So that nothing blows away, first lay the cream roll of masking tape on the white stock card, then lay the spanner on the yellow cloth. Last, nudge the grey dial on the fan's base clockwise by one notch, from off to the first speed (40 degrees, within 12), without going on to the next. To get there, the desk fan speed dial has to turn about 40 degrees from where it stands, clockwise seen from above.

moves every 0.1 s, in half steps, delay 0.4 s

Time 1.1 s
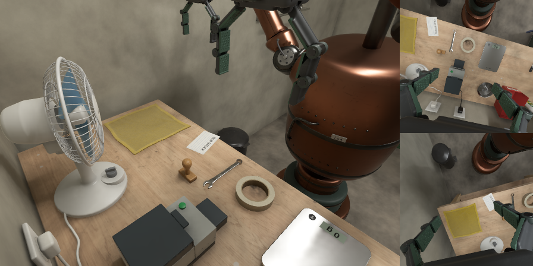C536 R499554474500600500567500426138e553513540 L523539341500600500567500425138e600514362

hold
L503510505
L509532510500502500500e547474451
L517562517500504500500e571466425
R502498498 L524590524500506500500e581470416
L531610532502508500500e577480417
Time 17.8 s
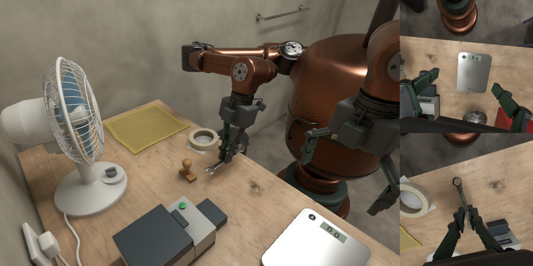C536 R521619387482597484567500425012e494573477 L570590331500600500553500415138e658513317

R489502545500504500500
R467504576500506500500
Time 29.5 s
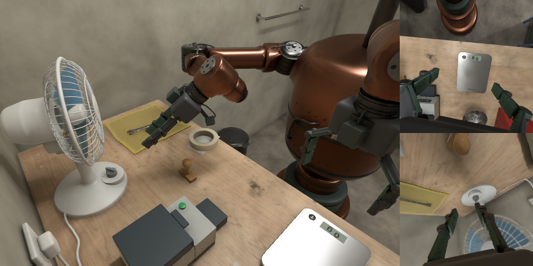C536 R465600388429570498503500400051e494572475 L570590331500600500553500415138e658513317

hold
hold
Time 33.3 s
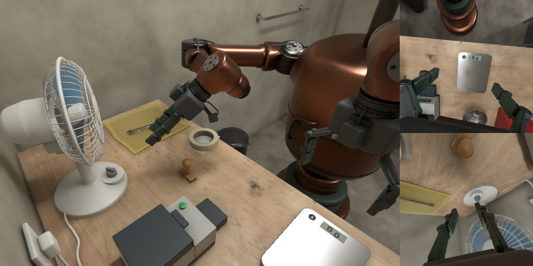C536 R466599389429571498503500400051e494570476 L570590331500600500553500415138e658513317

hold
hold
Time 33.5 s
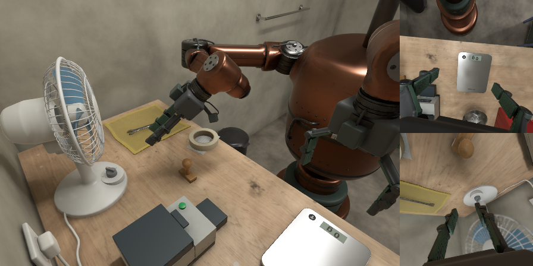C536 R466599389429571498503500400051e494570476 L570590331500600500553500415138e658513317

hold
hold
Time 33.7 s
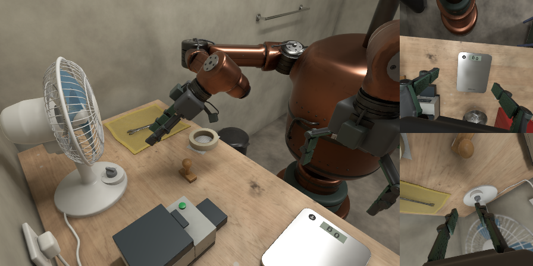C536 R466599389429571498503500400051e494570476 L570590331500600500553500415138e658513317

hold
hold
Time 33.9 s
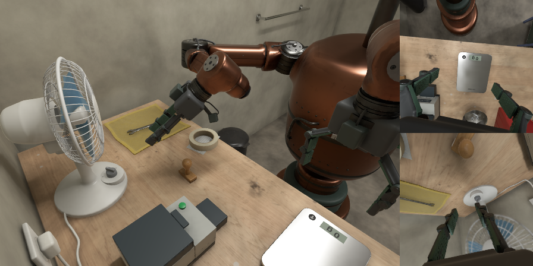C536 R466599389429571498503500400051e494570476 L570590331500600500553500415138e658513317

hold
hold
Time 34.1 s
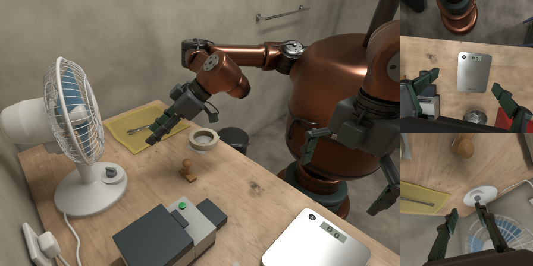C536 R466599389429571498503500400051e494570476 L570590331500600500553500415138e658513317

done
